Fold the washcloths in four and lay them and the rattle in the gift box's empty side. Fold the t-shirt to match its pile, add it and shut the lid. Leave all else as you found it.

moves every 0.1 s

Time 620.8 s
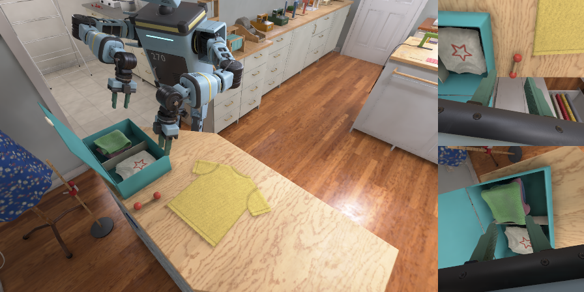C544 R383644466469591471566542562045e342578530 L444649401478595478555494417045e512603466

hold
L500500500500500500500
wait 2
L501500500
hold
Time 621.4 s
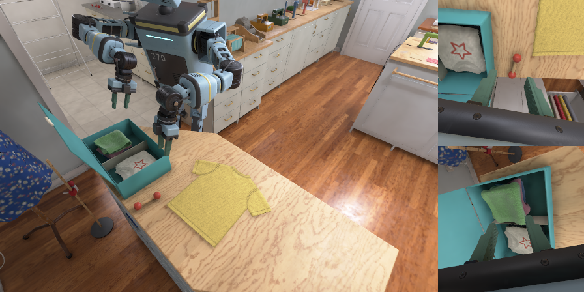C544 R383644466469591471566542562045e342578530 L444649400478595478558495418045e512603466

L502500500 B500501498
L503500500500499500500 B499501497
R501500500 L504500500 B499501496
L505500501500499500500 B499501495
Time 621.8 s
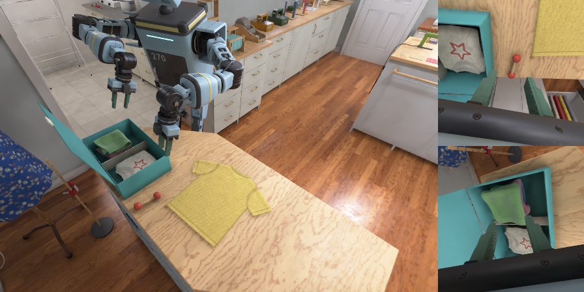C544 R383644467469591471566542562045e342578531 L445650400478595478558495419045e513603466

L506500500500499500500 B499502493
L507500500500498500500 B499502492
L509500500500498500500 B498502492
L510500500500498500500 B498502491
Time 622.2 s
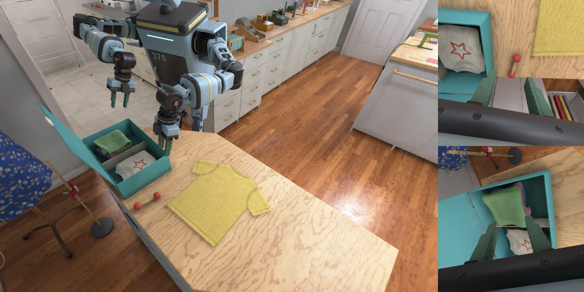C544 R381644468469591472568542560045e342578533 L445650400478595478558495419045e514603465

L510500501500498500500 B498503489
L511500501500498500500 B498503488
L513501500500498500500 B498503487
L513500500500497500500 B498503486
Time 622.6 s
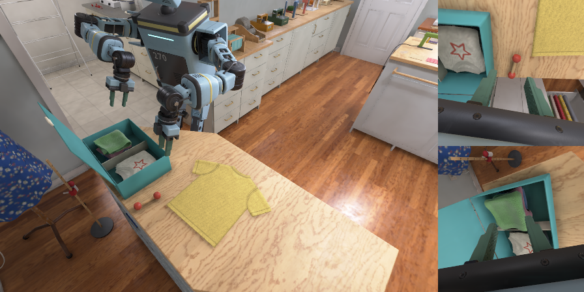C544 R379644471468591473570542558045e342578537 L445650400478595478557495418045e515603464

L513499501500497500500 B498504485
L515500501500497500500 B497504484
L516500501500497500500 B497504484
L517500501500496500500 B497504483
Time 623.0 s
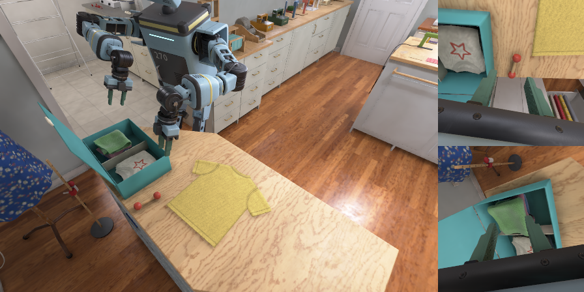C544 R376644474466591475573542554045e342578542 L444649400478595478557495418045e517603462

L517500501500496500500e513496505 B497505482
L518501501500496500500 B497505481
L519499501500496500500 B496505480
L519501501500496500500 B496505480
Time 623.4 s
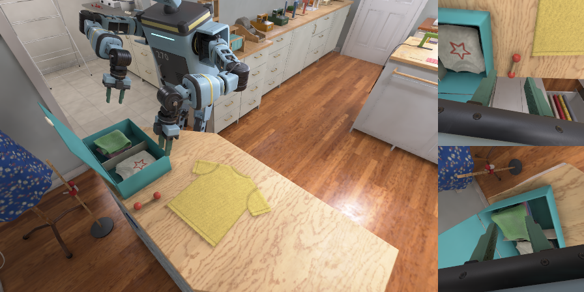C544 R373644477465591476575542551045e343578548 L445649400478595478558495419045e519602460

L520499501500496500500 B497505479
L521500501500496500500 B497505478
L521501501501496499500 B496505478
L521500502500496499500 B496506478
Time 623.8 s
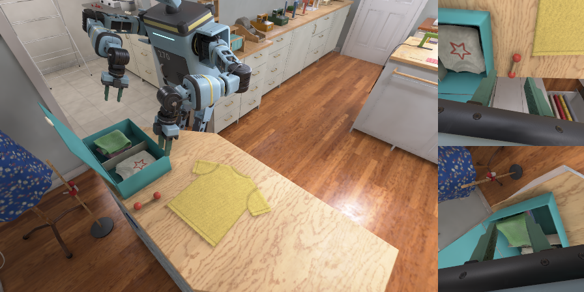C544 R368644483463591479579542545045e344578555 L444650400478595479557495418045e520602457

L522499502500495500500 B496506477
L523500501500495500500 B496506476
L522501501500495500500 B496506476
L522500501500495500500 B496506476
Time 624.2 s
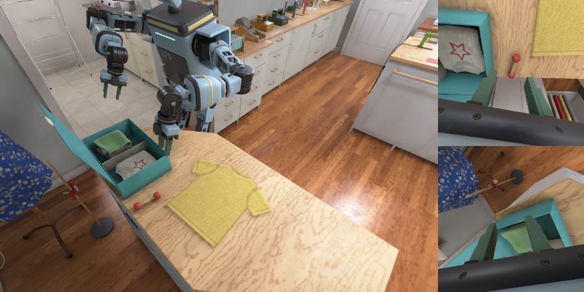C544 R365644488462591482582542539045e346578562 L444650400478595478558495419045e522602454

L523499501500495500500 B496506476
L524499502500495500500 B496506475
L523500502500495500500 B496506476
L523500501500495500500 B495506475
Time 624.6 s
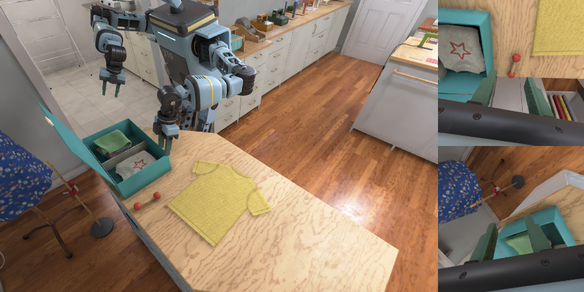C544 R361644494461591485585542533045e348578569 L445649401478595478558494419045e524602451

L523500501500496500500 B495506476
L523500502500496500500 B496506476
L523500502501495500500 B496506476
L522501501501495500500 B496506476
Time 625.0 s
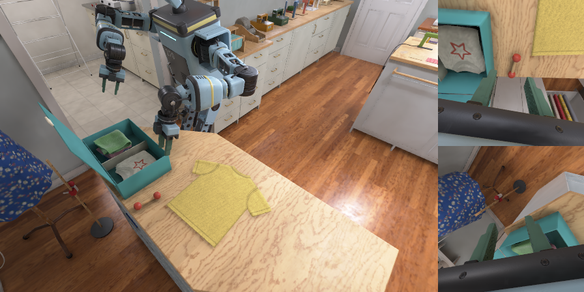C544 R358644501460591488587542526045e351578576 L445649401478595478557495418045e526601449

L522500501500495500500 B496506476
L522500501500495500500 B496506476
L522500501500496500500 B496506476
L522500501500496500500 B496506477
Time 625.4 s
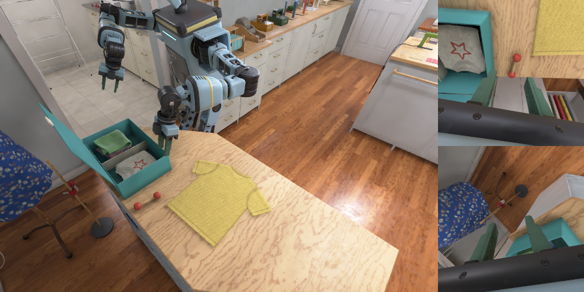C544 R356644507459591491588542520045e354578583 L444650401478595479557495418045e527601446

L521500501500495500500 B496506478
L520500501500495500500 B496505479
L520499501500496500500 B497505479
L519499502500496500500 B497505479
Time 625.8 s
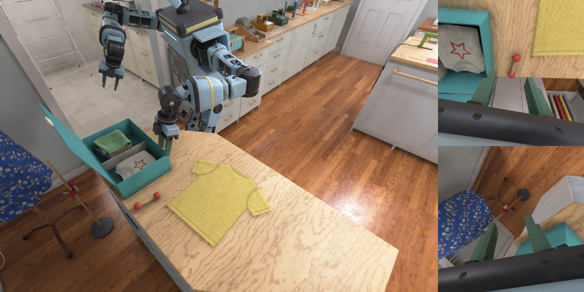C544 R355644512458591493589542514045e357578589 L445650400478595478558495418045e528599444

L518500501500496500500 B497505480
L518501500500496500500 B496505481
L518500501500497500500e512502507 B496505482
L517500502500497500500 B497504482
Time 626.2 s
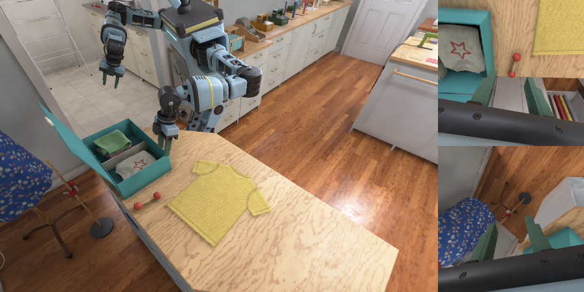C544 R353644519458591496590542508045e361578594 L444650400478595478557495418045e529599443

R500500500 L516500501500497500500 B498504483
L514500501500497499500 B497504484
L513500500500497500500 B497504485
L514500500500497500500 B498503486
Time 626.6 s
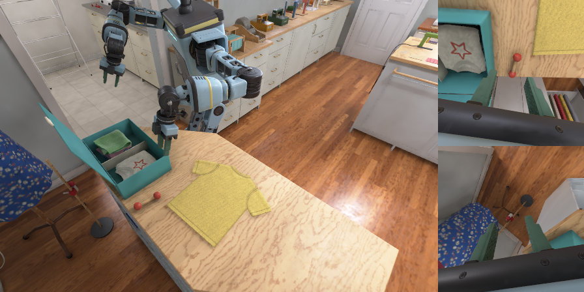C544 R352645523458591498591542504045e364578598 L444650400478595478557495418045e529599441

L513500501500497500500 B498503487
L511500501500497500500 B498503488
L510500500 B498503489
L510500500500498500500 B498503490
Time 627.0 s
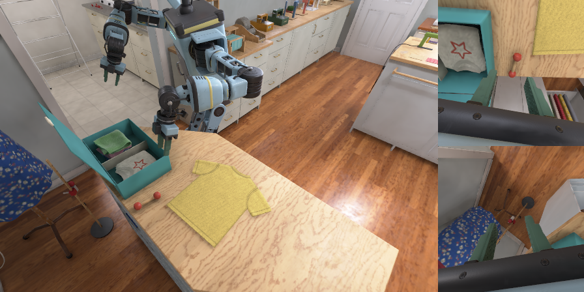C544 R352644527458591500591542500045e366578601 L444650400478595478557495418045e529598441

L509500501 B498502491
L507500501500499500500 B499502492
L506500500500498500500 B499502493
L504500500 B499501494
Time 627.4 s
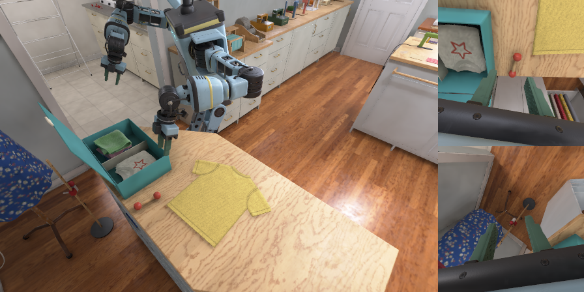C544 R351644529458591501591542498045e368578603 L444649400477595478557495418045e529598440

L504500500 B499501496
L503499500 B499501497
L502500500
hold
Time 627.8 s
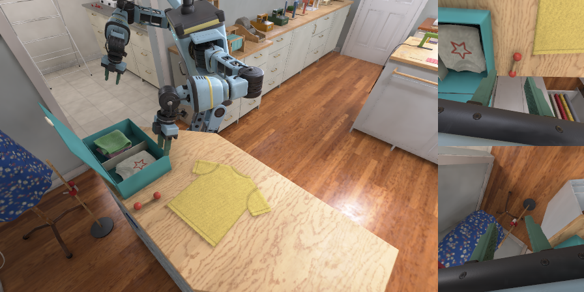C544 R352644530458591501591542497045e369578604 L444649400477595478557495418045e530598440

hold
L497503495501500499495
L494508489503500499500
L490513483505499498500
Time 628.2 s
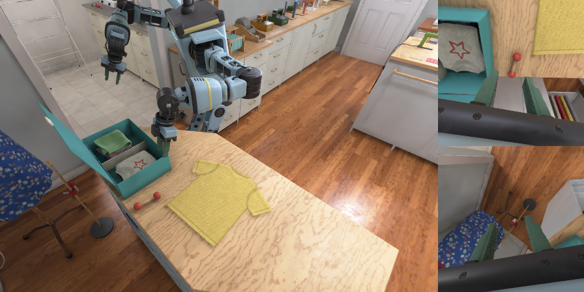C544 R352644530458591501591542497045e368578604 L443651398478596480557496418040e527598438

L488515478506499498500
L487516477507500498500
L487516477507500498500
L486516477506499497500
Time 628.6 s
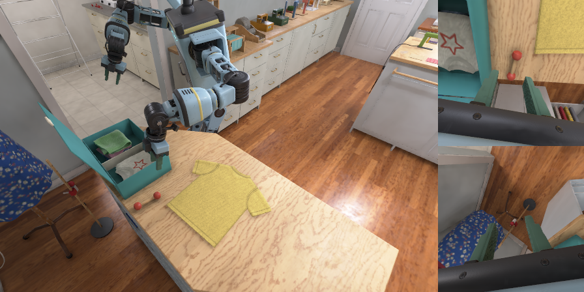C544 R352644530458591501591542497045e368578604 L437658388482598491557503418040e515600432

L487515477506499497500
L487516477506499498500
L487517478506499498500
L489523484504500497500
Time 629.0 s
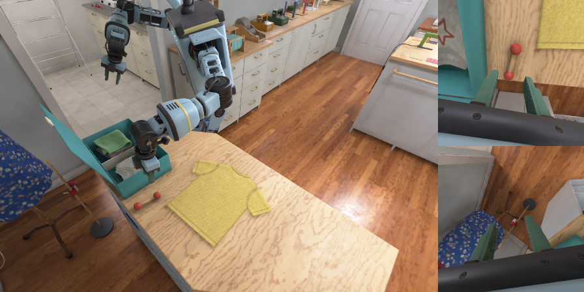C544 R352644530458591501591542497045e368578604 L431665379486599500559509419040e498603428

L492528490502500498500
L493531493501500498500
L494529494501500498500
L494524495501500498500
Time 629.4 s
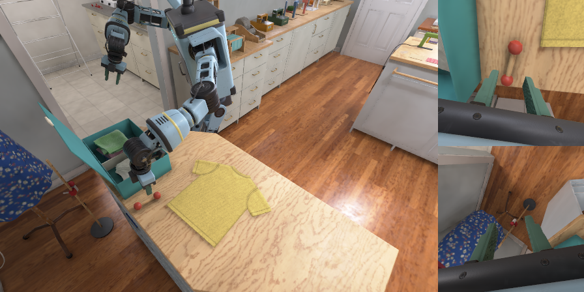C544 R352644530458591501591542497045e368578604 L427678375490599504559509419040e486607427

L496517496
L498509498
hold
hold
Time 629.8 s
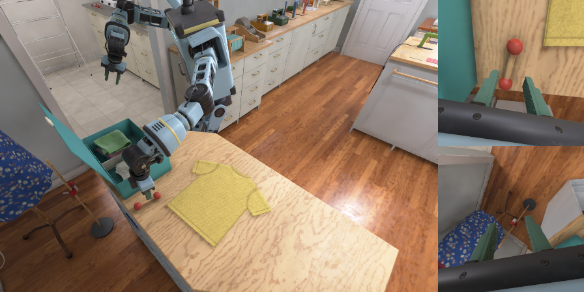C544 R352644530458591501591542497045e368578604 L426683374490599504559509420040e482610427

hold
L499503500
L499508500
L498512501500500499500
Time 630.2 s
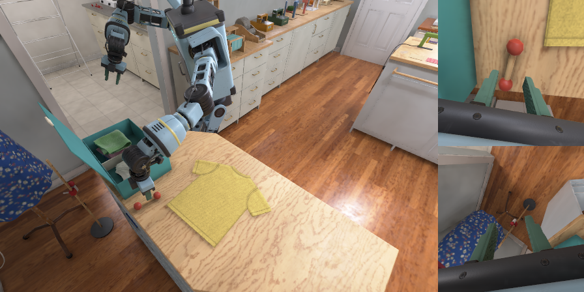C544 R352644530458591501591542497045e368578604 L426685374490599504559509420040e482610427

L498515501
L498517500
L498517500
L498516500501500500500
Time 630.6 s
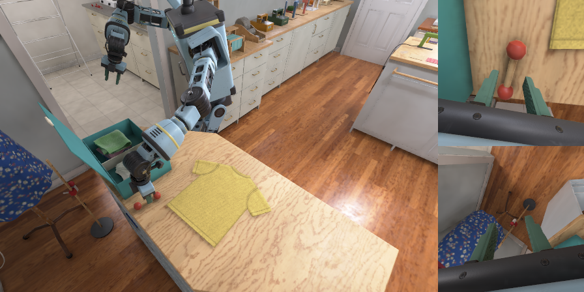C544 R352644530458591501591542497045e368578604 L425691375491600504559508420040e478614428

L498515501
L498513501500500499500
L499510500
hold
